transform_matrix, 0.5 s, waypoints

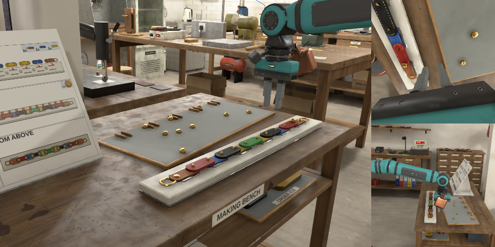R 691 -307 64, 0 0 -100, 95 -32 0, 25. Camera 512 704 333, 38 -87 -32, -91 -41 2
matrix: 0.323 0.947 -0.002 0.691 0.947 -0.323 0.001 -0.307 0.000 -0.002 -1.000 0.064; gripper: 0.025

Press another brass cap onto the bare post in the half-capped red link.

matrix: 0.323 0.946 0.001 0.765 0.946 -0.323 0.000 -0.356 0.000 0.001 -1.000 0.051
